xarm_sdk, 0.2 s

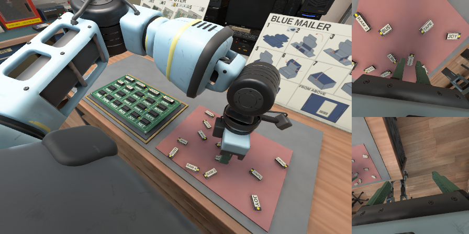R 436 -317 283, 0 0 -100, 0 -100 0, 110. L 432 80 52, 0 -1 -100, -93 -37 0, 28. Base. Head 39 46. Camera 190 51 410, 53 44 -73, 63 -77 0
right.set_servo_cartesian([435.8, -316.9, 283.3, 180.0, 0.0, 0.0])
right.set_gripper_position(850)
left.set_servo_cartesian([432.0, 80.3, 51.9, 179.7, -0.4, -68.2])
left.set_gripper_position(217)
base.move(0.0, 0.0, 0.0)
head.move(39.3, 46.5)

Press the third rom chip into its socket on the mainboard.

right.set_servo_cartesian([435.6, -316.8, 283.4, 180.0, 0.0, 0.0])
left.set_servo_cartesian([431.8, 81.1, 52.2, 179.7, -0.5, -68.3])
head.move(39.2, 46.4)
